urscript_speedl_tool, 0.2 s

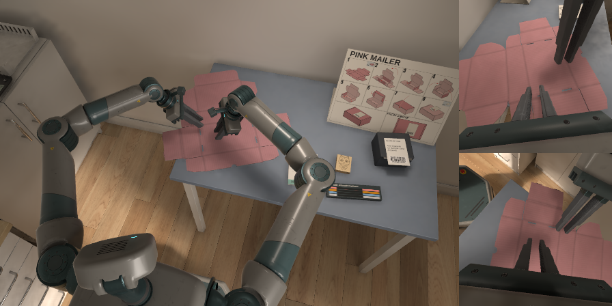R -74 1128 755, -34 93 11, -19 -18 97, 20. L -153 1155 832, 57 82 4, 9 -1 -100, 20. Base. Camera 1207, -2 86 51, 100 3 0

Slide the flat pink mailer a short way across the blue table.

speedl(in_tool([-0.083, 0.080, 0.010, -0.36, 0.19, 1.11]), a=5) # right
rq_move(216) # right
speedl(in_tool([-0.037, 0.000, 0.052, 0.00, 0.00, 0.00]), a=5) # left
rq_move(214) # left
set_base([0.000, 0.000, 0.00])
